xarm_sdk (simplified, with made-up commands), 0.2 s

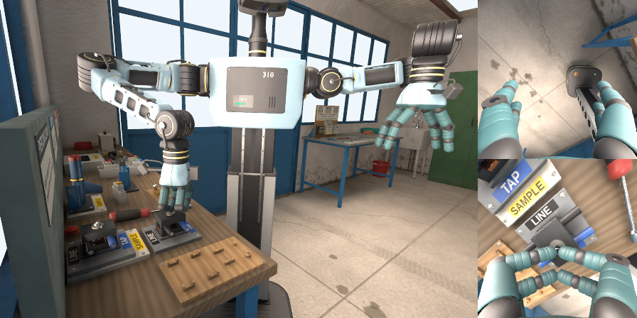R 389 -184 60, 0 0 -100, -100 -3 0, 1, tips 19 -8 109, 19 9 109, -19 7 109, -19 -7 109. L 365 361 253, 0 0 -100, 0 -100 0, 112, tips 19 66 131, 19 -66 131, -19 -66 131, -19 66 131. Base. Camera 922 -12 327, -97 -4 -22, -5 100 3
right.set_servo_cartesian([388.6, -184.3, 60.1, -180.0, -0.1, -88.5])
right.set_gripper_position(8)
right.move_thumb(18.6, -8.3, 109.0)
right.move_index(18.6, 9.0, 109.0)
right.move_middle(-18.6, 6.7, 109.3)
right.move_ring(-18.6, -6.9, 109.1)
left.set_servo_cartesian([364.7, 360.9, 252.6, 179.9, 0.1, 0.1])
left.set_gripper_position(850)
left.move_thumb(18.6, 66.1, 131.1)
left.move_index(18.6, -66.1, 131.0)
left.move_middle(-18.6, -66.1, 131.0)
left.move_ring(-18.6, 66.1, 131.0)
base.move(0.0, 0.0, 0.0)

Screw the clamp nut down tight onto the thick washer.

right.set_servo_cartesian([400.6, -188.7, 59.8, -180.0, 0.3, -128.4])
right.set_gripper_position(4)
right.move_thumb(18.6, -2.3, 104.6)
right.move_index(18.6, -0.5, 102.5)
right.move_middle(-18.6, -1.0, 102.2)
right.move_ring(-18.6, 0.3, 102.4)
left.set_servo_cartesian([365.0, 360.7, 252.7, 180.0, 0.1, 0.1])
base.move(0.0, 0.1, 0.0)
